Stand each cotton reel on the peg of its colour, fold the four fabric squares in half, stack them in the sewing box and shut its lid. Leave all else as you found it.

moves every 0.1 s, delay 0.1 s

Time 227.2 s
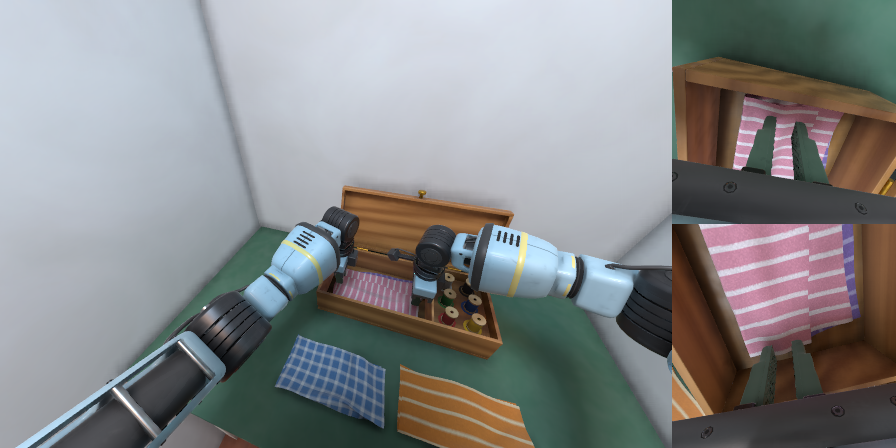C537 R554640341502600507530492595018e610568288 L502640358502600506529494595018e459589290 E500538

R492500507500497500500 L491500502500497500500 B498505487
R492500508500497500500 L490500502500497500500 B498506485
R490499508500497500500 L488500501500497500500 B498506483
R489499509500496500500 L487500502500496500500 B498507481
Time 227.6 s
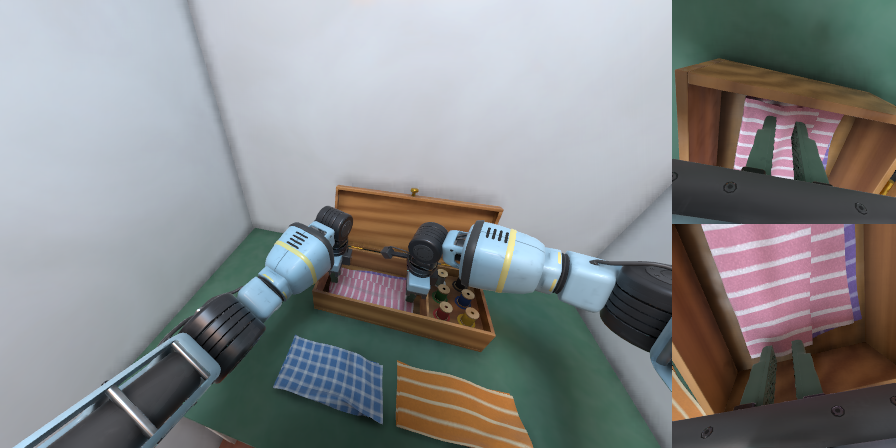C537 R551640344502600507525493596018e606569290 L497640359502600506525494597018e456591291 E500538

R489500509500496500500 L487501503500496500500 B498508480
R488500510500496500500 L486500502500496500500e487503501 B497508479
R486500510500496500500 L485500501500495500500 B497508478
R486500510500496500500 L484500501500495500500 B497509477
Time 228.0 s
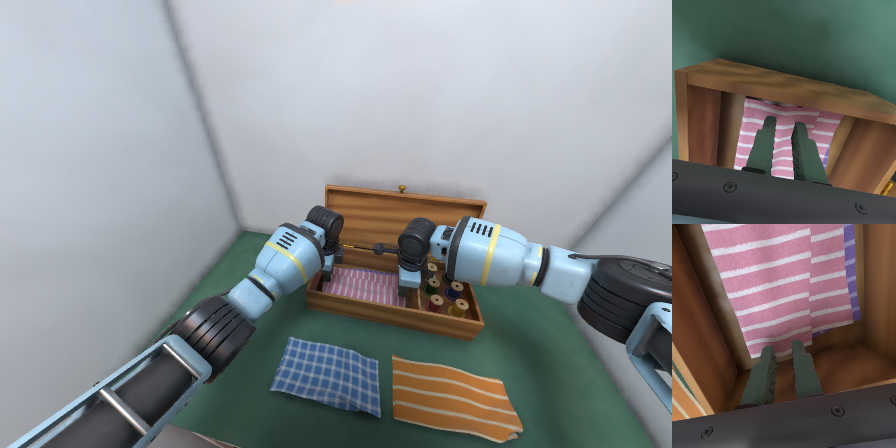C537 R546640348502600507520493598018e601569293 L492640359501600506520494598018e452592290 E500538

R487500510500495500500e485497508 L485500502500496500500 B498509477
R486500510500495500500 L484500501500496500500 B498509477
R486500510500495500500 L485500501500495500500 B497509478
R487501508500496500500 L485500500500495500500 B497509478
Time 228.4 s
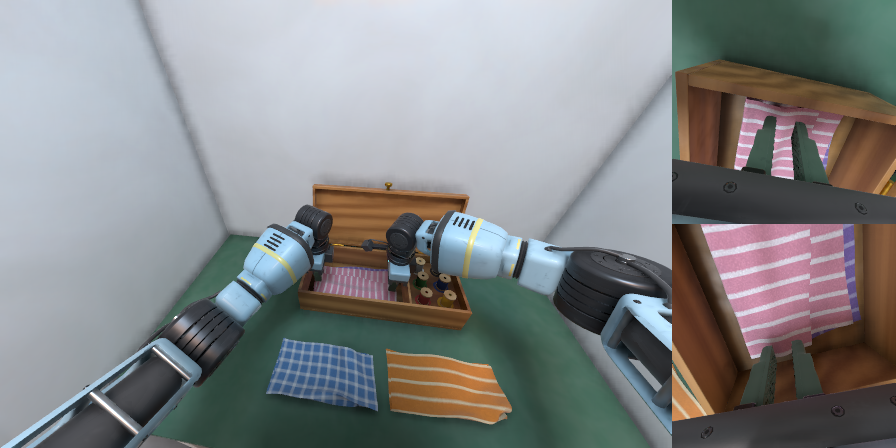C537 R539639353501600507512493599018e593569296 L484640360501600506512494599018e446594290 E500538

R487500507501496500500 L486500500500496500500 B498508479
R487500508501496500500 L486501500500496500500 B498508479
R488501508500496500500 L488501500500496500500 B498507481
R488501506500496500500 L488500499500496500500 B498507482
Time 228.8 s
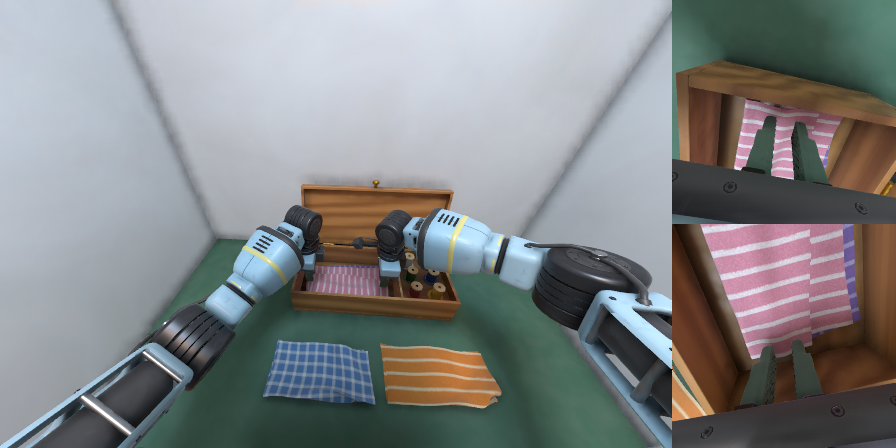C537 R533640356501600507506493600018e586569298 L478640360501600507505493600018e442596289 E500538

R489500505500497500500 L489499499500497500500 B498506484
R492500505500498500500 L491500500500498500500 B498505486
R493500504500497500500 L493500500500498500500 B498504489
R494500503 L494501499500498501500 B499504491
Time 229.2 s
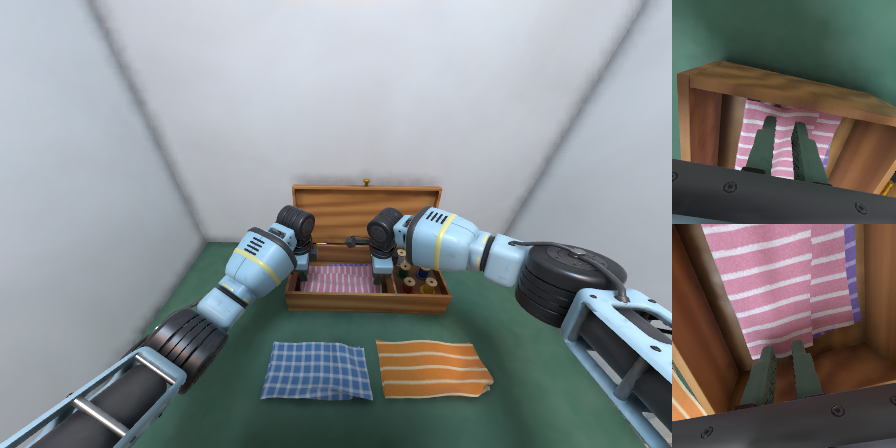C537 R530640358500600507502493600018e582570300 L474640360501600507502493600018e440597288 E500538

R495500502500499500500 L495501499 B499503493
R497500502500499500500 L497500500500499500500 B499502495
hold
hold
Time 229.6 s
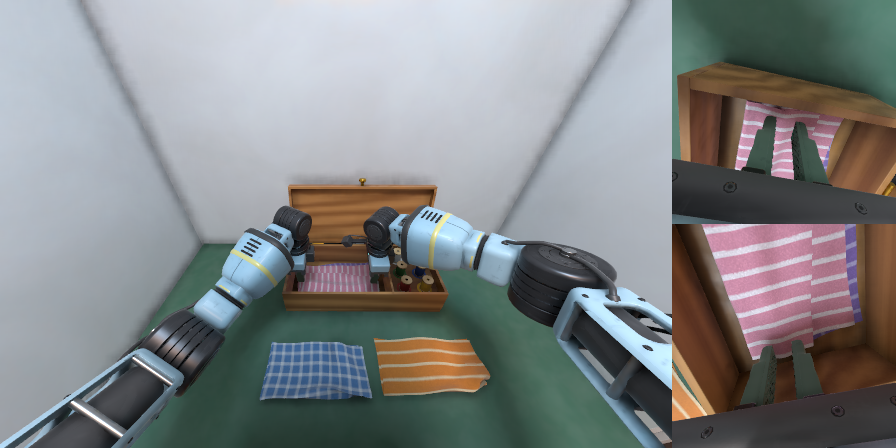C537 R528640359500600507500493600018e580570300 L473640359500600507499493600018e439598288 E500538

R500500500
hold
hold
R500501502502500500495 L501503504501500500495
R501504504504500500500 L501506509502500500500
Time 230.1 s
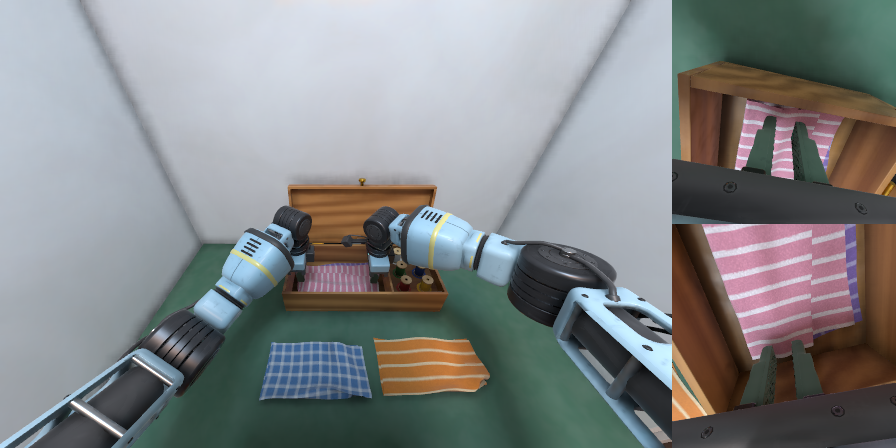C537 R528640359500600507500493600018e580570300 L473640359500600507499493600018e438598288 E500538

R502508506506500500500 L502509512503500500495
R501511508508500500496 L502512512503500500496
R500514508507500501500 L501515511503500500497
R500516507505500501497 L500516509502500500497
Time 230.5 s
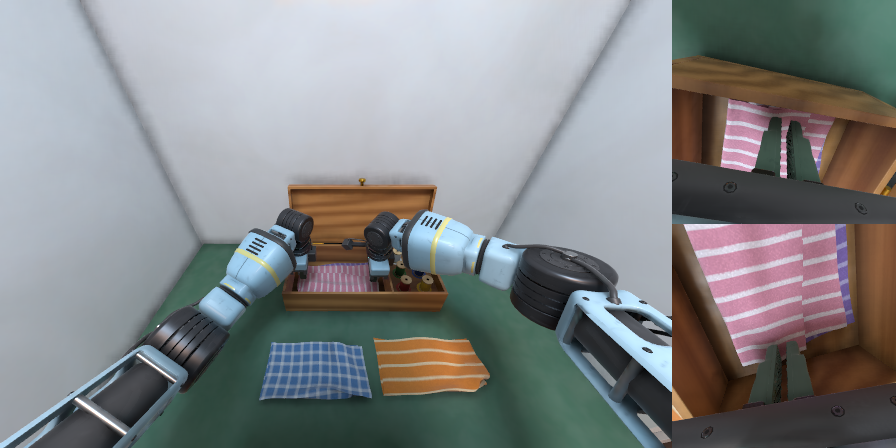C537 R528644362500598517500483598008e581572299 L473645364500599511499489599005e441596289 E500538

R501514505503500500500 L500513505
R500510502 L500508502
R500504501 L500504501
hold
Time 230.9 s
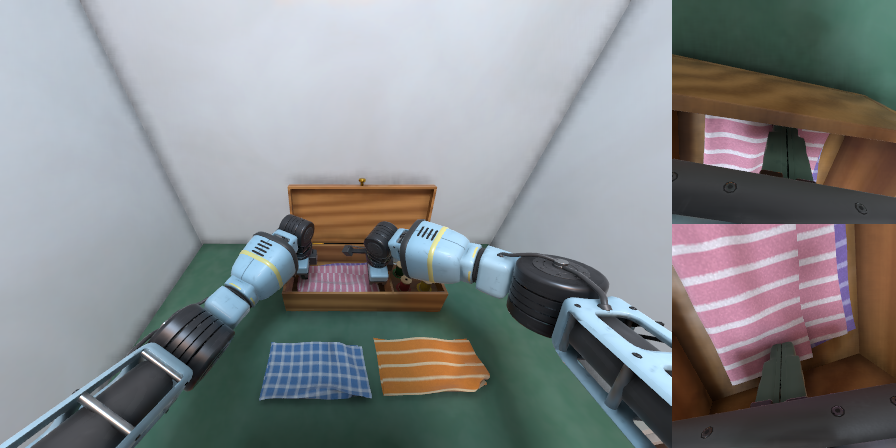C537 R528649364500598521500479598000e580575298 L473650366500599512499488599000e443596289 E500538

hold
hold
R500503500 L500502500
R500505500 L500504500
R500505500 L500505500
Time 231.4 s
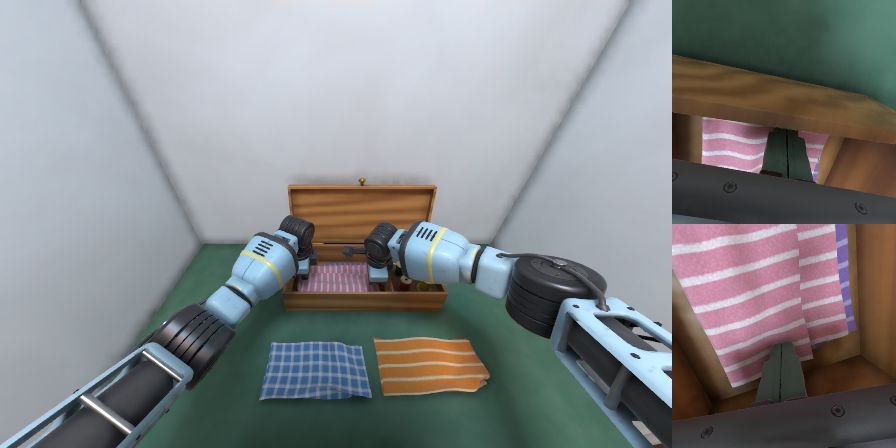C537 R528649364500598521500479598000e580575299 L473650367500599512499488599000e443596289 E500538

R500505499 L500504500
hold
R500505500 L500503500
hold
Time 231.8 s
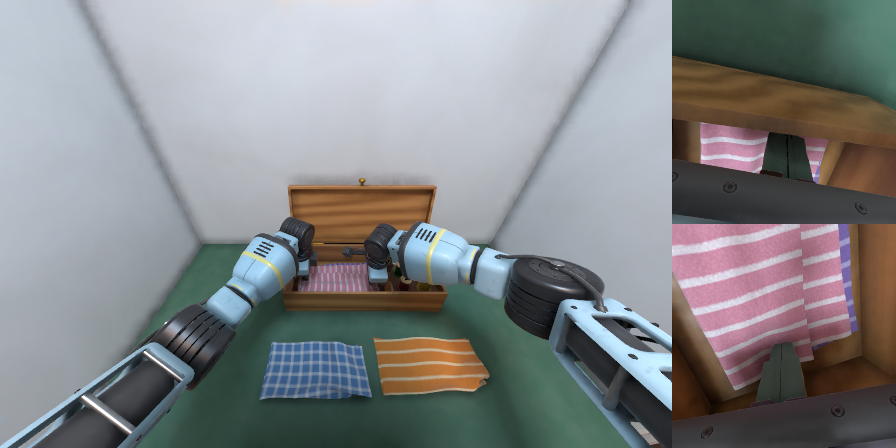C537 R528650364500598521500479598000e579575299 L473651367500599512499488599000e443596290 E500538

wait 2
R500504500 L500502500
R500503500 L500502501
R500503504 L500502503
R500503509 L500502506
R500503512 L500502509
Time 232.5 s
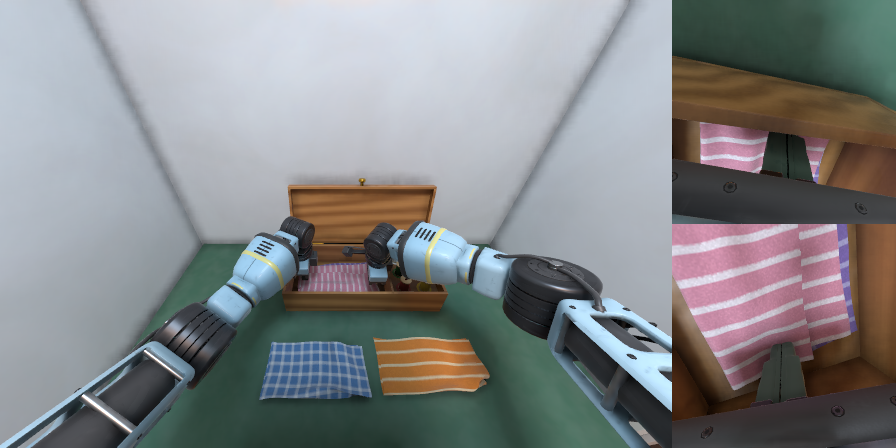C537 R528650366500598521500479598000e578575299 L473651368500599512499488599000e444594291 E500538

R500503512 L500502509
R500503508 L500502506
hold
hold
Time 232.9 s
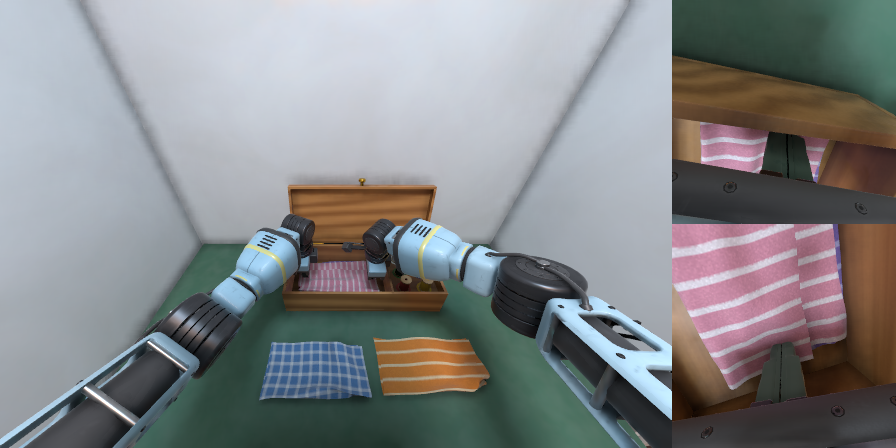C537 R528650369500598521500479598000e575576299 L473651370500599512499488599000e446591292 E500538

R501503496 L500502498
R501503492 L500502496
R500503490 L500502494
R500503489 L500502494
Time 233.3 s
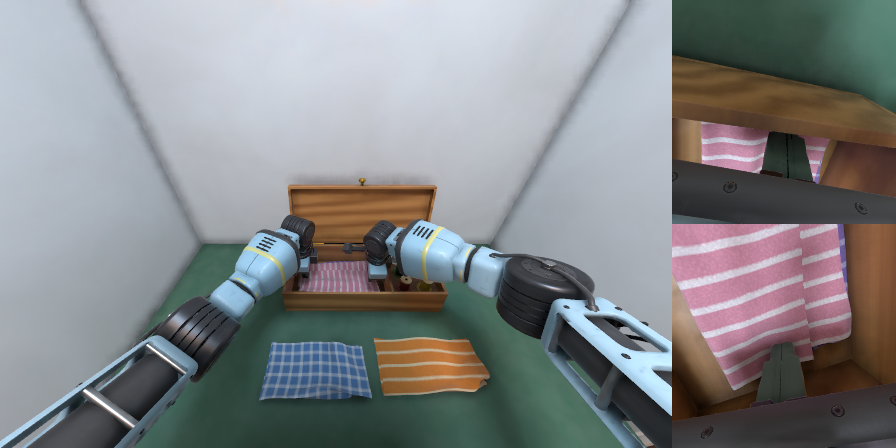C537 R528650367500598521500479598000e577576299 L474651369500599512499488599000e445593291 E500538

R500503489 L499502494
R501503491 L499502495
R500503494e503497500
R501502497 L500501499
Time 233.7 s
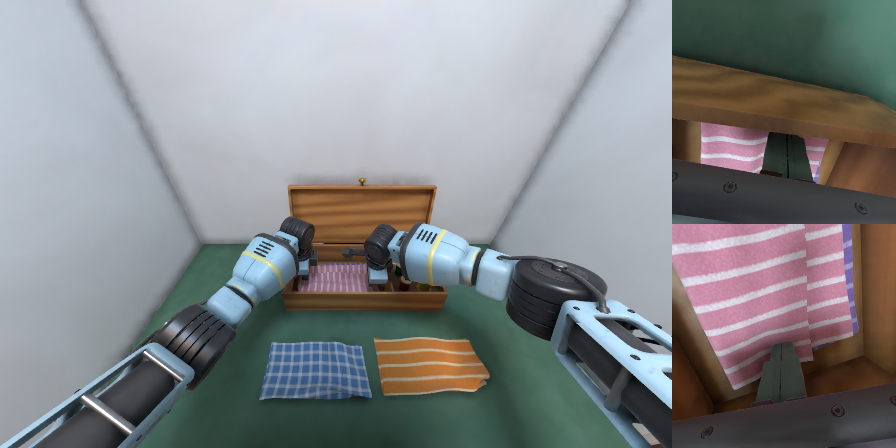C537 R528650363500598521500479598000e580575299 L473651367500599512499488599000e443596289 E500538

R500497499 L500497499
R500492500 L500493499
R500493500 L500494500
hold
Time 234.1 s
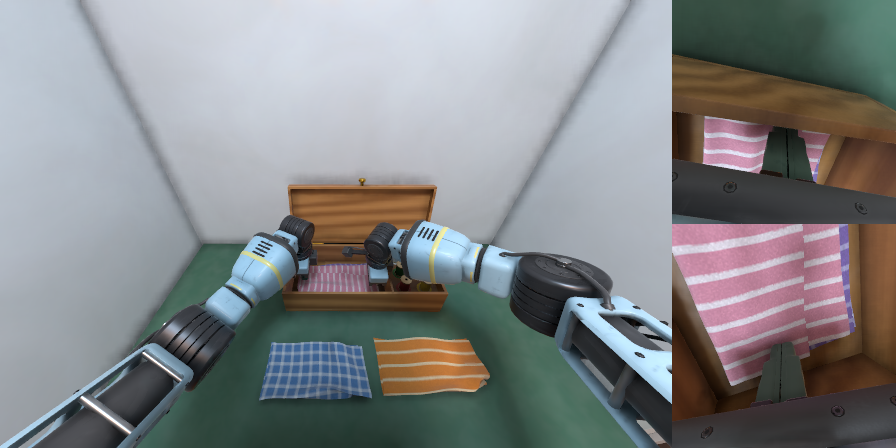C537 R528647363500598521500479598000e581574299 L473649366500599512499488599000e443596289 E500538

L500500500
hold
R500500501499500500528 L500500500500500500528
R501500502497500500500 L500500501499501500500
R501500503496500500500 L499500501497501500500
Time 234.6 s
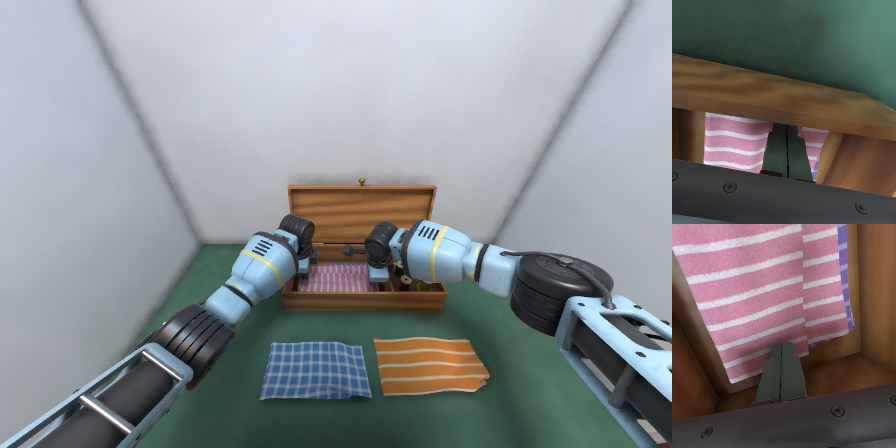C537 R528647363500598520500480598008e580574299 L473649367500599512500488599012e443595290 E500538

R501500505494500500500 L499500502496500500500
R501501505492500500500 L500500502496500500500
R501502503491500500500 L500501501495500500500
R501504502491500500500 L500503500495500500500
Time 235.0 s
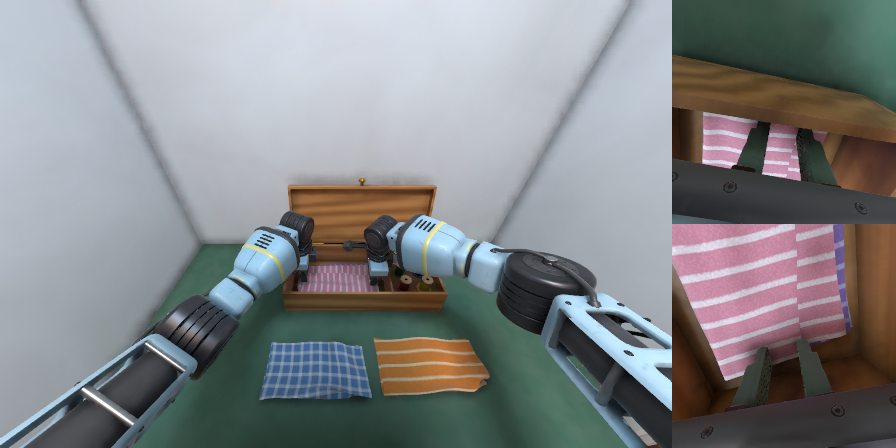C537 R529648365500600510500490600028e573574300 L473649367500600506500494600028e447590293 E500538

R501504501493500500500 L501503499496500500500
R500504500496500500500 L500503499
L500502499499500500500
hold
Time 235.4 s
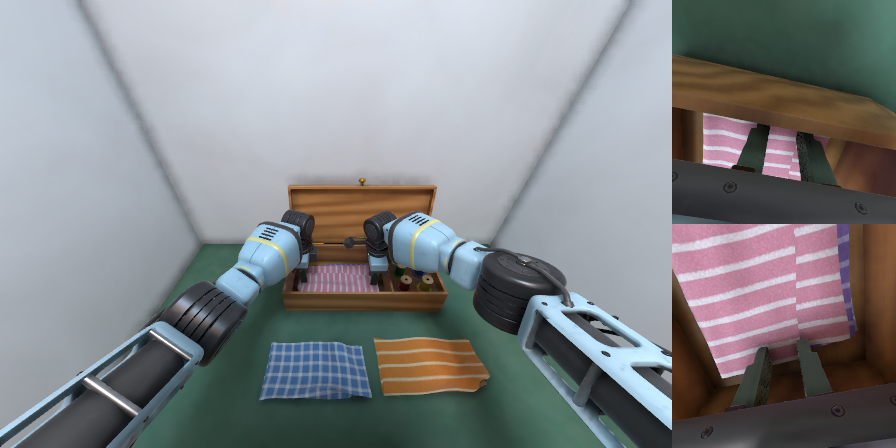C537 R529649365500600501500499600028e567575300 L473650367500600501500499600028e449586294 E500538

hold
hold
R500503500 L500503500
R500504500 L500505500
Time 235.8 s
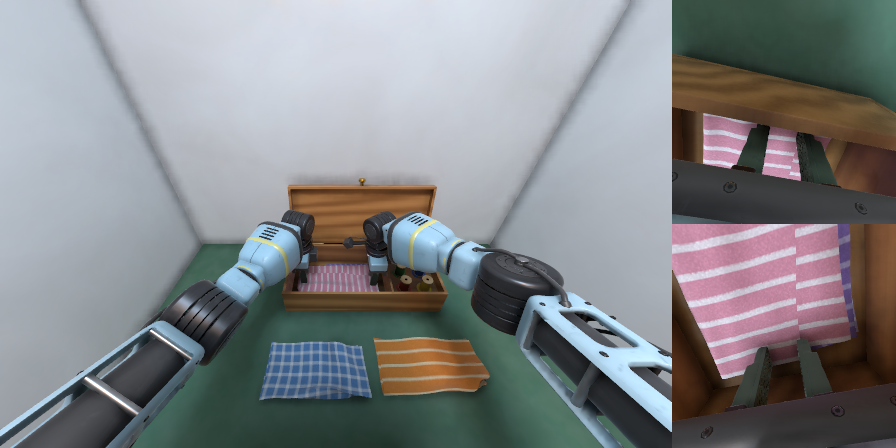C537 R529649365500600501500499600028e567575300 L473651367500600501500499600028e450586294 E500538

R500505500 L500504501
R500504500 L499503501
hold
hold
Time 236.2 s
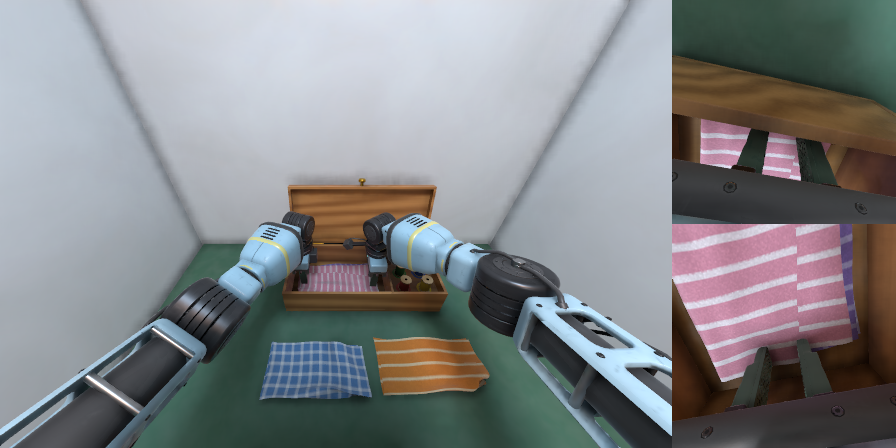C537 R529650366500600501500499600028e566576300 L473652368500600501500499600028e450585295 E500538

hold
R500503500499500499495 L500502500500500500495
R500502500
R500502500500500500500 L499502500500500500495
R501502500500500500495 L499502500500500500495
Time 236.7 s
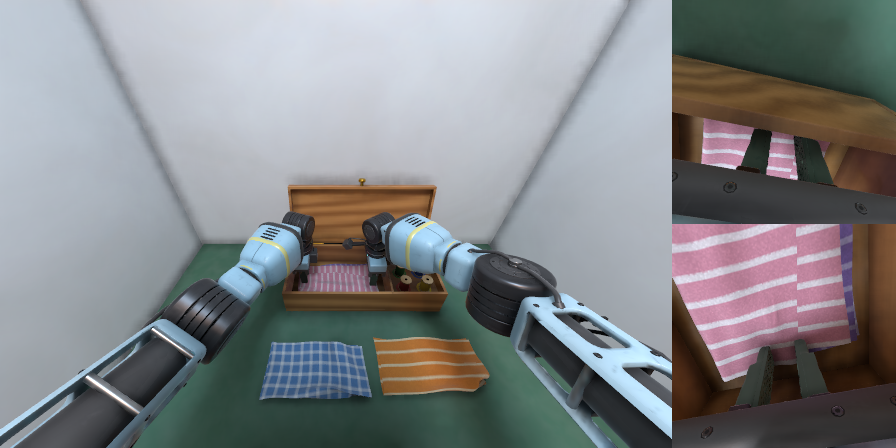C537 R529650365500600500500500600023e565576300 L473652367500600501500499600021e450585294 E500538

R501502500500500500500 L499502500500500500495
R500502500500500500495 L499503500500500500495
hold
R500502500500500500497 L500502500500500500497
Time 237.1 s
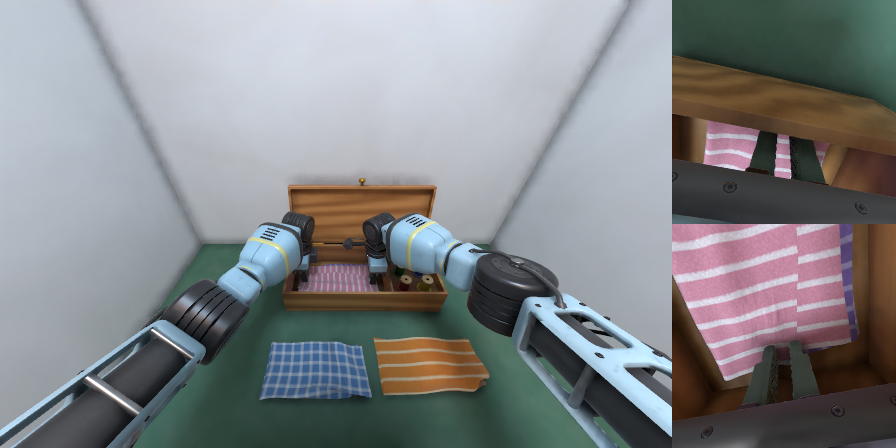C537 R529650365500600500500500600014e565576300 L473652367500600501500499600014e450586294 E500538

hold
hold
R501498500 L499499500
R501495500 L499495500
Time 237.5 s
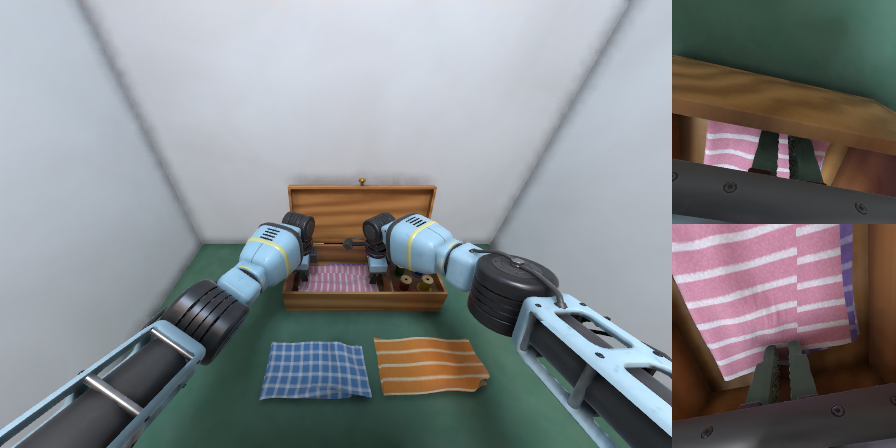C537 R529650365500600500500500600011e566575300 L473651367500600501500499600011e450586294 E500538

hold
R499498500500500500503 L500498500500500500503
L500500500500500500503
R500500500
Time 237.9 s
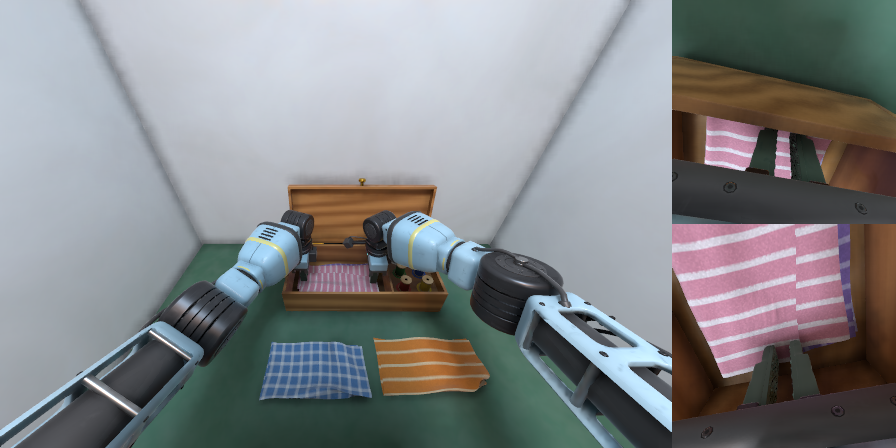C537 R529649365500600500500500600014e566575300 L473650367500600501500499600014e449586294 E500538

hold
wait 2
R500501498500500500530 L501501498500500500530
R500501497 L501501497
R500501497 L500501497
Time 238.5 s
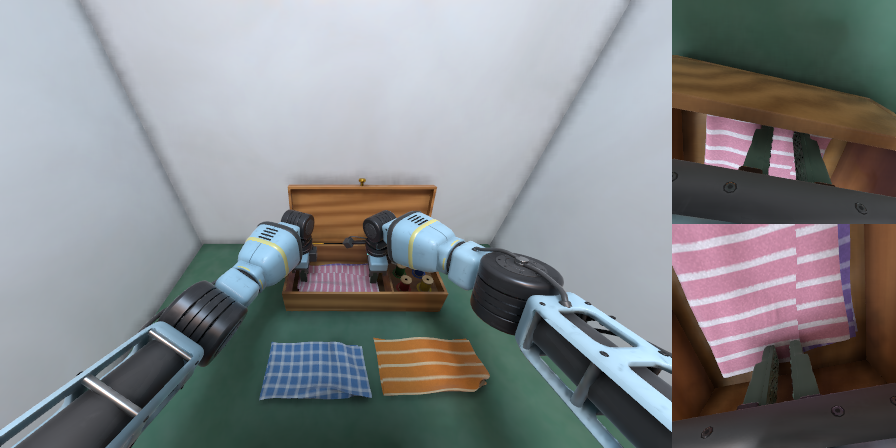C537 R529649365500600500500500600027e567575300 L473650367500600501500499600035e449588293 E500538

R500501497 L500500497499500500500
hold
R500501499
hold
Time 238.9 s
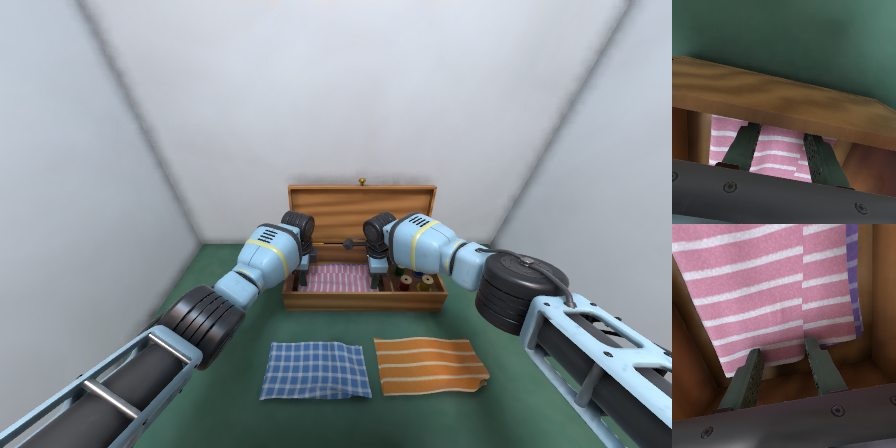C537 R529649364500600500500500600044e569575300 L473650366500600500500500600044e448588293 E500538

hold
R500502500 L500502500
R500503500 L500505500
R500504500 L500505500
R500504500 L500504500
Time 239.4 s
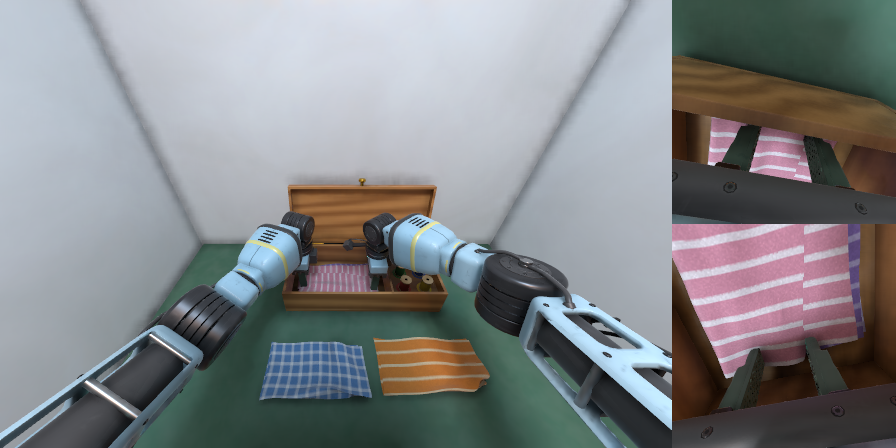C537 R529650364500600500500500600044e568576300 L473651366500600500500500600044e449588293 E500538

hold
hold
hold
R500502500500500500495 L500503500500499500495
hold
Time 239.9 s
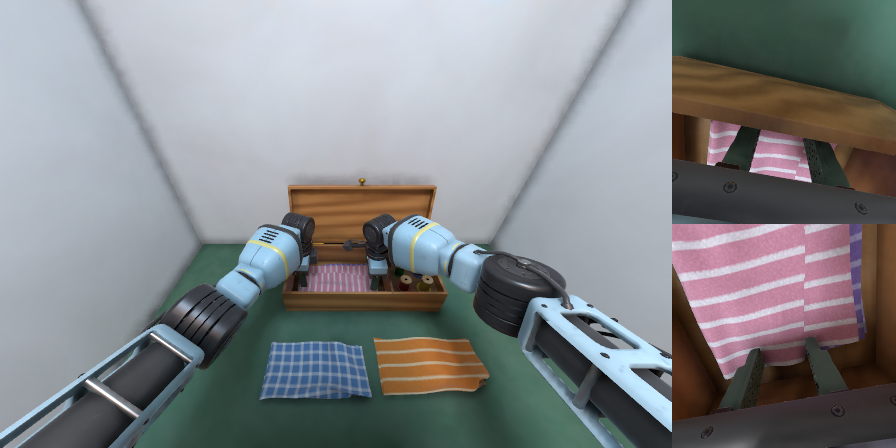C537 R529650364500600501500499600044e568576300 L473652366500600500500500600044e449588294 E500538

R501502500499500500495 L500503500500500500495
hold
R501502500500500500495 L500503500500500500495
hold
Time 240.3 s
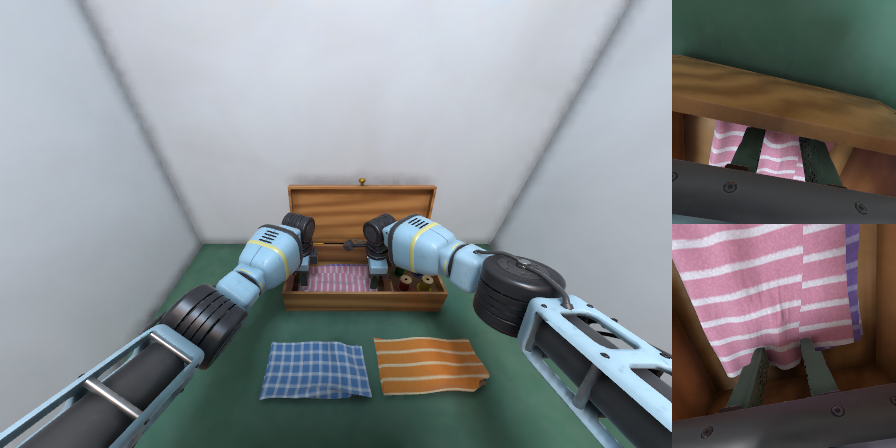C537 R529650364500600500500500600035e568576300 L473652366500600500500500600035e449588294 E500538

R501502500500500500495 L500503500500500500495
hold
R500502500499500499496 L500503500500500500496
hold
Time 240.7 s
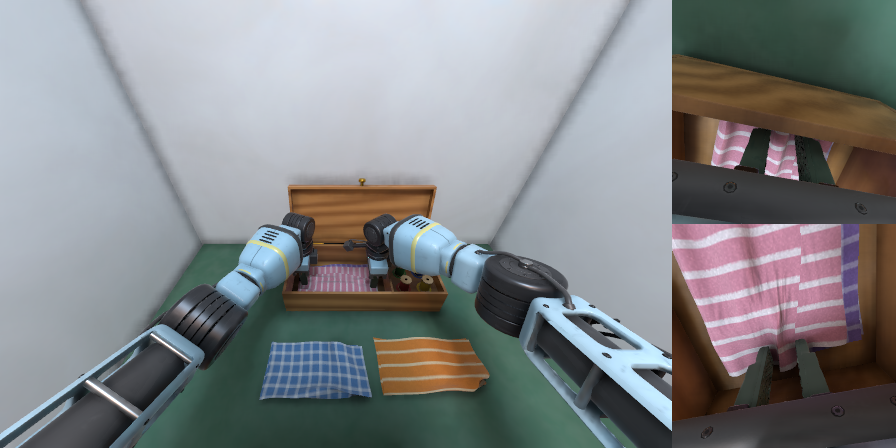C537 R529650364499600501500499600025e569576300 L474652366500600500500500600025e449588294 E500538

R500502500500500500500
hold
hold
hold
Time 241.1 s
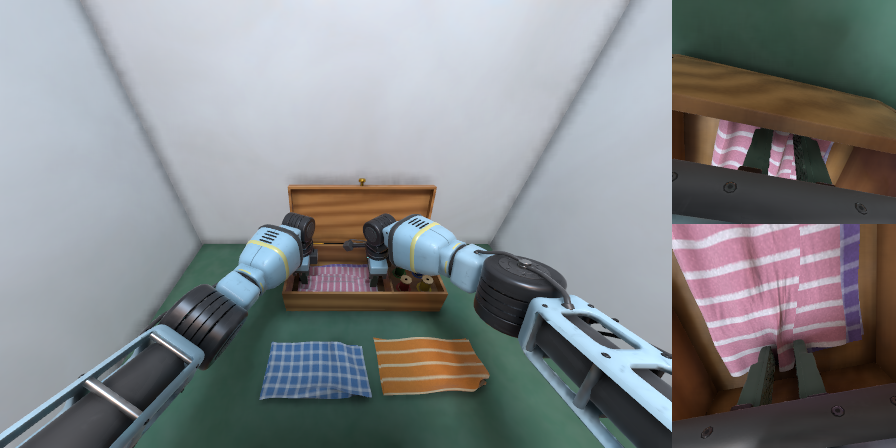C537 R529650364500600500500500600021e568576300 L474652366500600500500500600021e449588294 E500538

R501498500 L499498500
R501494500 L499494500
R500494501 L500495500
R500497500
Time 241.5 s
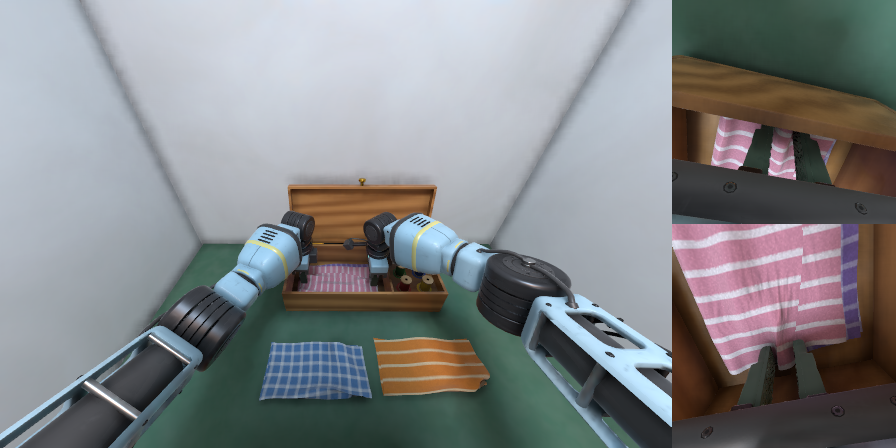C537 R529648363500600500500500600021e569575300 L473650366500600500500500600021e448588293 E500538

L500500499
hold
hold
R500502500 L499502500
R500503500 L500503500
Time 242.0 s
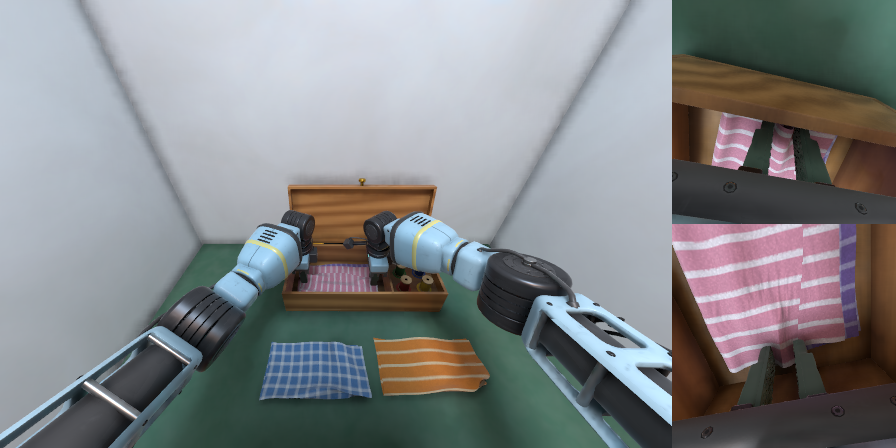C537 R529648364500600500500500600021e569575300 L473650366500600500500500600021e448589293 E500538

R500503500 L500503500
hold
hold
hold
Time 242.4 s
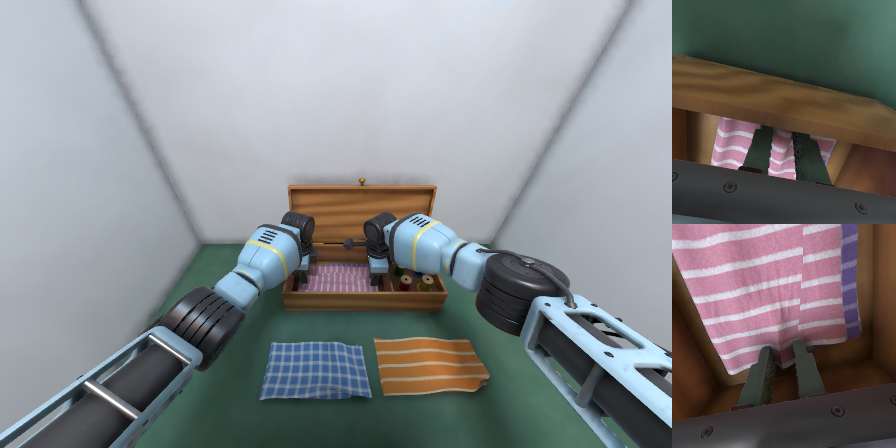C537 R529649364500600500500500600021e569575300 L473651366500600500500500600021e448588293 E500538

R499500500500500500493 L500500500500500500493
hold
R500500500500500500494 L500500500500500500494
hold
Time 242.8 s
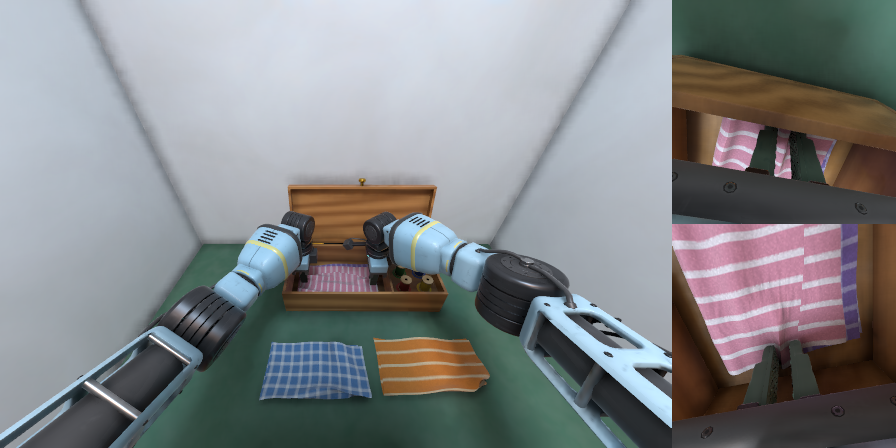C537 R529649364500600500500500600009e569575300 L473650366500600500500500600010e448588293 E500538

R500501500500500500497 L500501500500500500497
hold
R500501499500500500497 L500500500500500500497
hold
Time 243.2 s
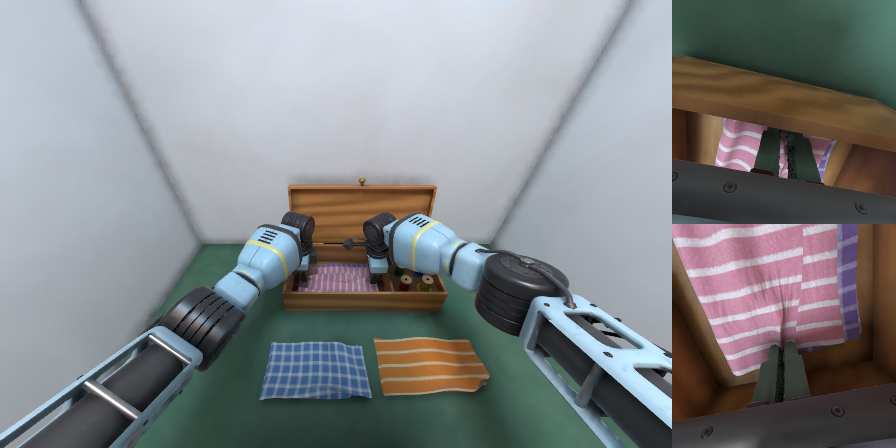C537 R529649364500600500500500600003e569575300 L473651366500600500500500600008e448588293 E500538

L500500500500500500497
hold
R500500500
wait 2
R500496500 L500496500
R500491500 L500491500
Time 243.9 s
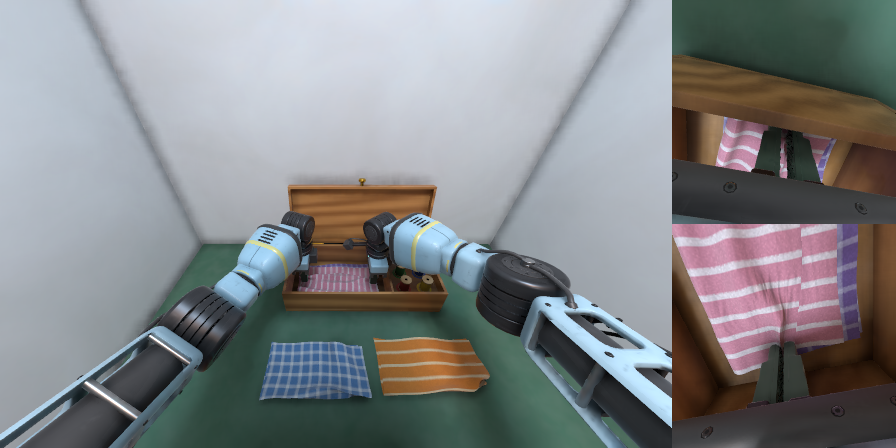C537 R529649363500600500500500600003e569575300 L473650366500600500500500600008e448588293 E500538

R500487500 L500488500
R501488500 L500488499
R500492501 L500492500
hold
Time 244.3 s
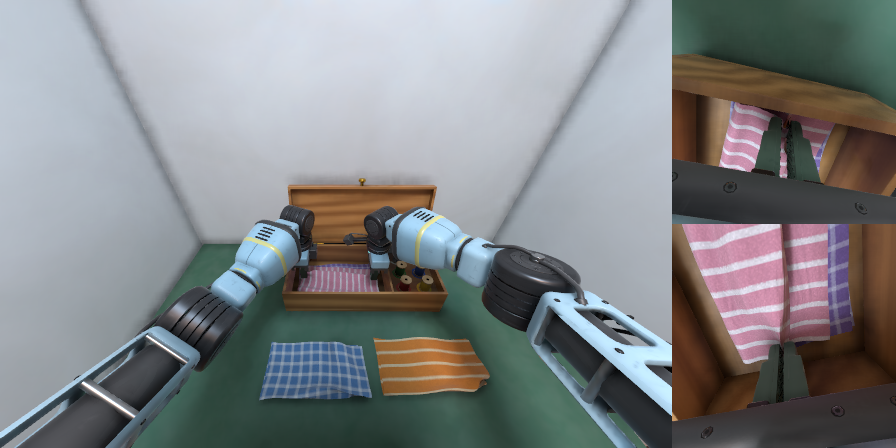C537 R529644364500600500500500600003e571573301 L473645366500600501500499600008e447589293 E500538

L500500500
hold
hold
R500495499e503494502 L500495499
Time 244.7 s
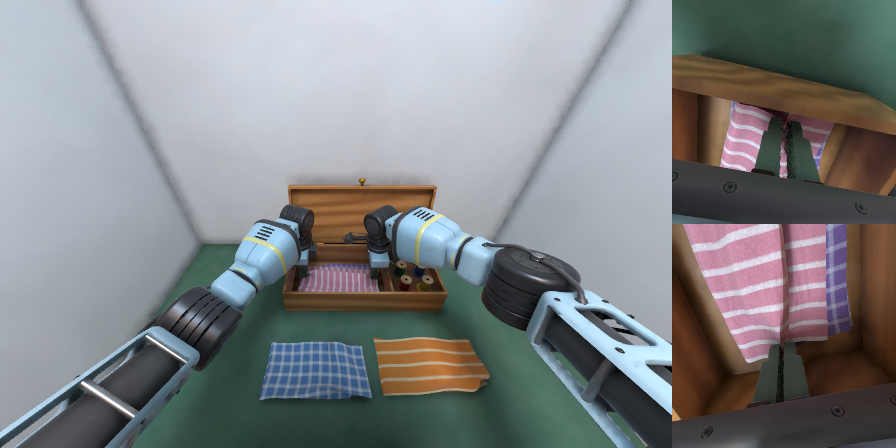C537 R529644364500600500500500600003e571573300 L473645366500600501500499600008e447589293 E500538

R500491498 L500490498
R501489497 L500489497
R501489497 L500490497
R500493498 L500494498499500500500
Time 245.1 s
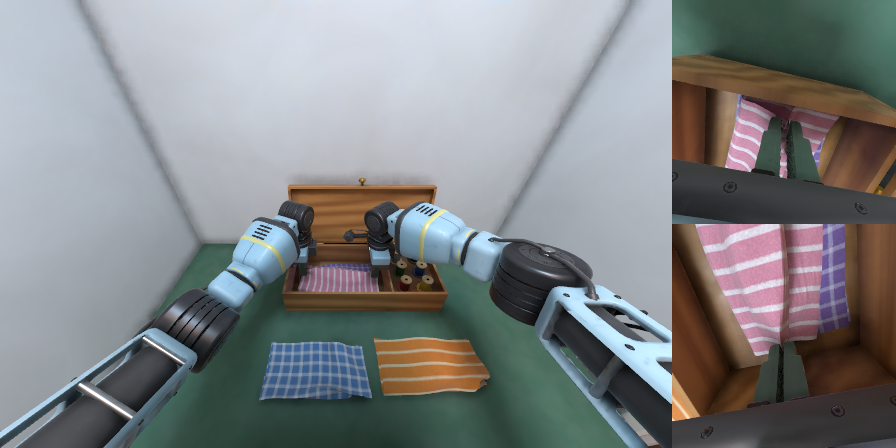C537 R529639362500600500500500600003e574570301 L473640364500600501500499600008e445590293 E500538

hold
L500500500
hold
hold
R499506503 L500502502
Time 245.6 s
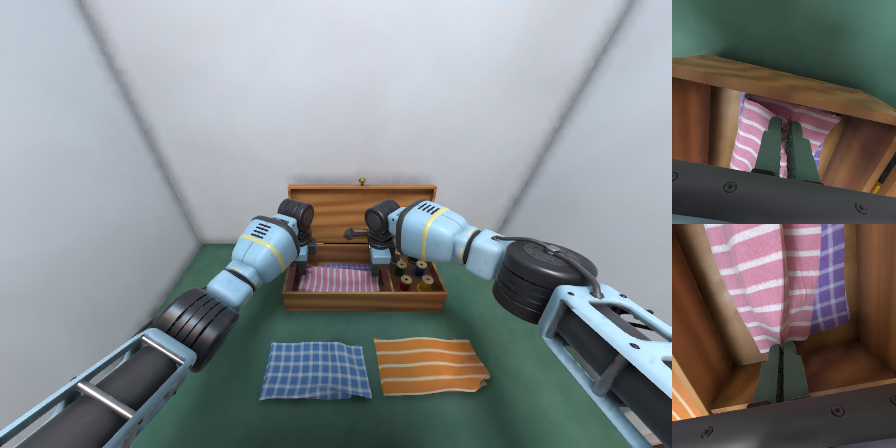C537 R529638362500600500500500600003e574569301 L473640364500600500500500600008e445589293 E500538

R498512506 L500504503
R498516506 L500505503
R498515505 L500504503
R499513502 L500503502
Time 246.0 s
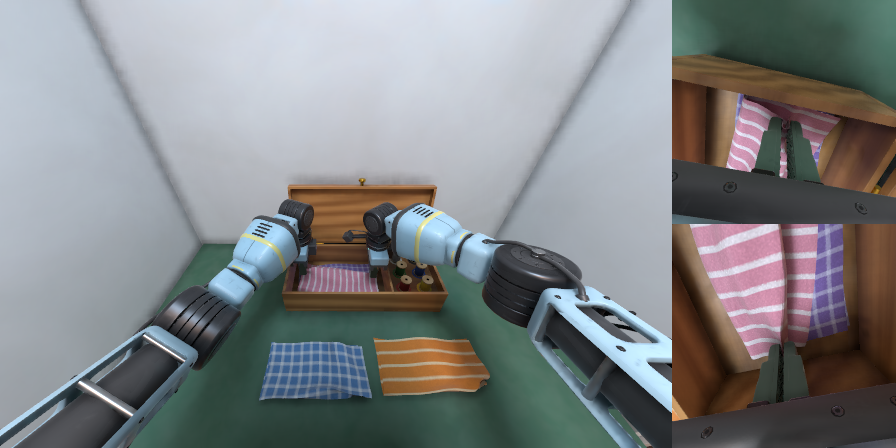C537 R528644364500600500500500600003e568573301 L473642365500600500500500600008e447588293 E500538

R500511499 L500502501
R501507499 L500502500
R500502500
hold
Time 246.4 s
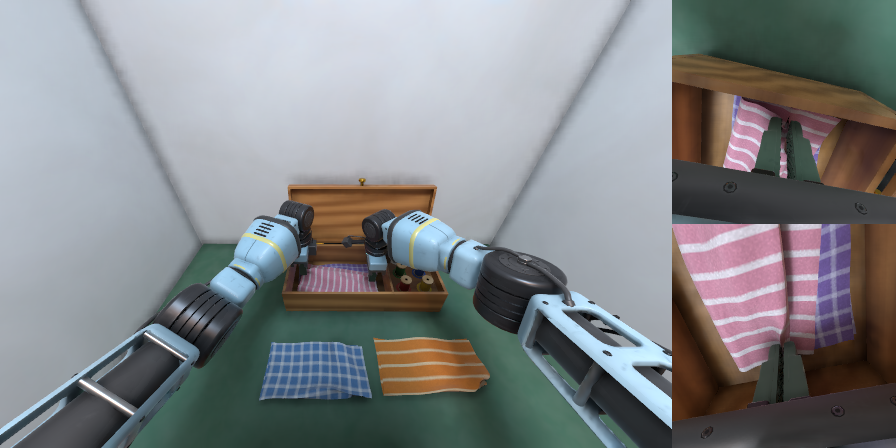C537 R528647364500600500500500600003e567574300 L473642366500600500500500600008e447587294 E500538

L500500500
R500500500500500500521
hold
hold
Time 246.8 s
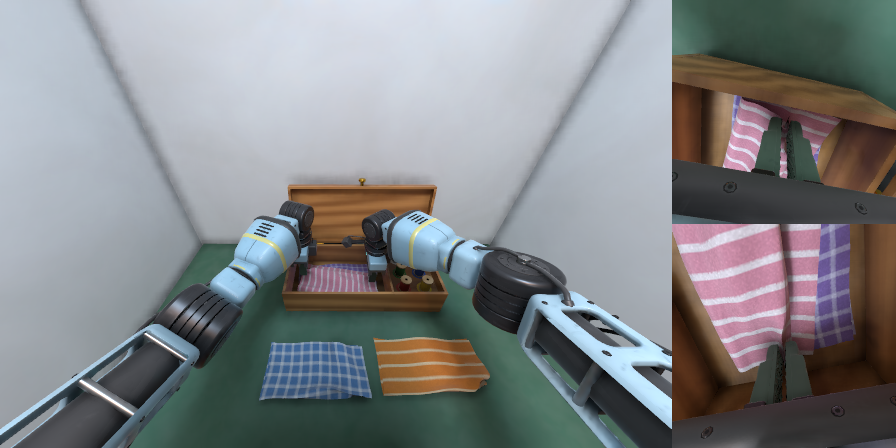C537 R528647364500600500500500600021e567574300 L473642366500600500500500600008e447588294 E500538

hold
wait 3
R502498500
R503497500
R503497500
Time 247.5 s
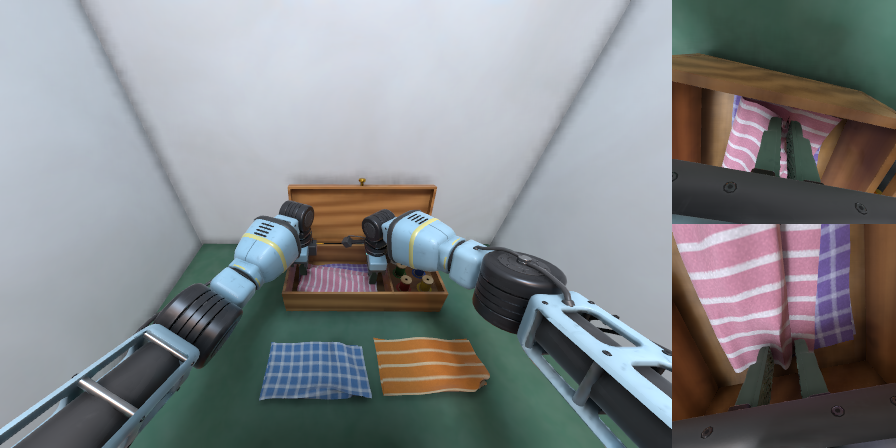C537 R528647364500600500500500600024e568574300 L473642366500600500500500600008e447588294 E500538

hold
hold
hold
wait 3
R500500500500500500493
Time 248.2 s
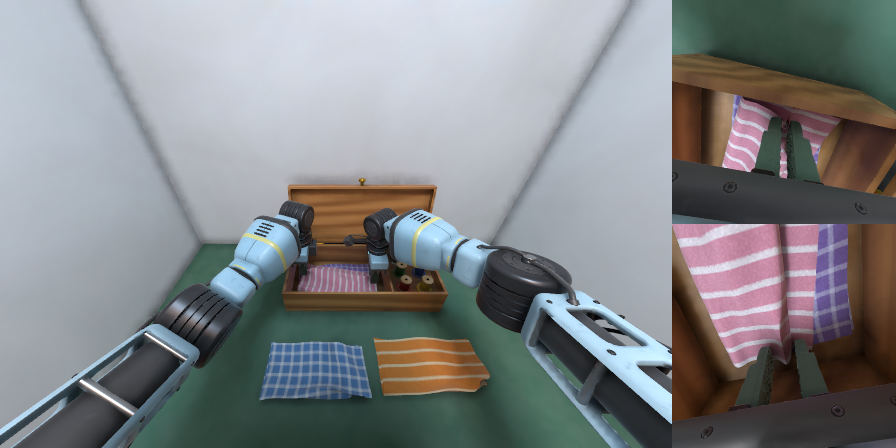C537 R529646364500600500500500600024e569574300 L473642366500600500500500600008e447588294 E500538

hold
R500500500500500500493
hold
R500500500500500500496
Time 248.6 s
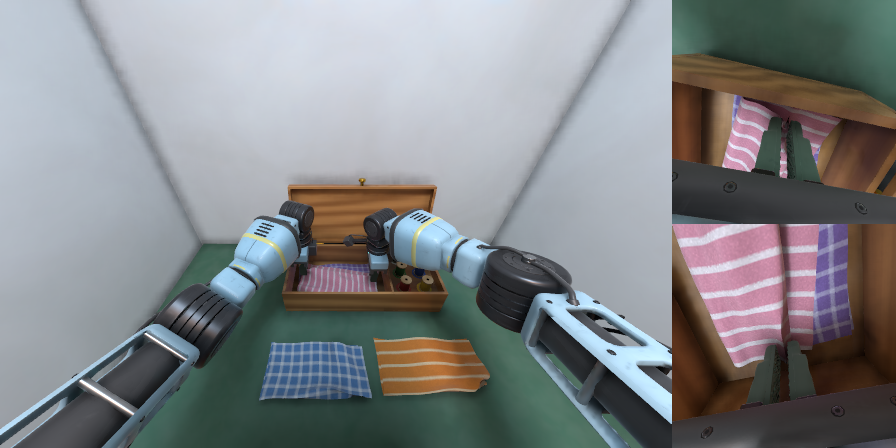C537 R529646364500600500500500600010e569574300 L473642366500600500500500600008e447588294 E500538

hold
R500500500500500500497
hold
hold
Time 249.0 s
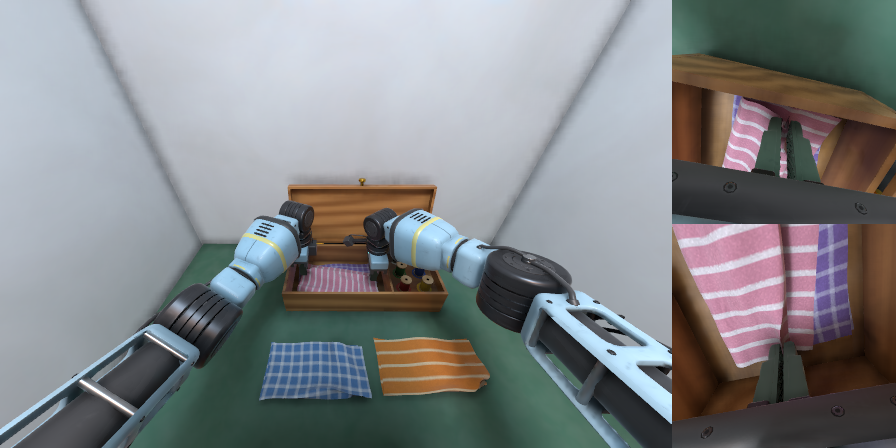C537 R529646364500600500500500600002e569574300 L473642366500600500500500600008e447588294 E500538

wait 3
R499492500 L500497500
R499484500 L500494500
R499481500 L500493500
R499484500 L500494500
